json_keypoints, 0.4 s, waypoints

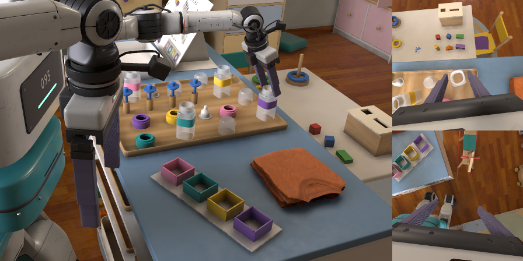R 301 -219 323, 0 0 -100, 0 -100 0, 128. L 643 600 118, 35 21 -91, 51 -86 0, 60. Base. Camera 452 -757 760, -2 85 -52, 100 6 5
{"right": {"points": [301.3, -219.0, 442.9, 301.4, -144.8, 323.0, 301.4, -292.8, 322.8]}, "left": {"points": [601.3, 575.2, 227.3, 663.8, 565.7, 117.7, 622.6, 634.5, 117.6]}, "base": [0.0, 0.0, 0.000]}

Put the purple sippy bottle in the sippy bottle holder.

{"left": {"points": [601.0, 575.8, 227.2, 656.2, 578.0, 117.5, 629.1, 623.0, 117.4]}, "base": [-0.2, 0.1, 0.000]}
